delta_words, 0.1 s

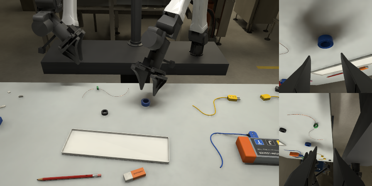R -241 460 814, 67 73 -13, 16 3 99, 32. L 47 516 690, -35 83 -44, 78 0 -63, 58. Camera 573, 1 61 79, 100 -2 0

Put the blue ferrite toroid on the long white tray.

R tipaway 0 L left 3 down 14 near 7 ccw 1 tipright 1
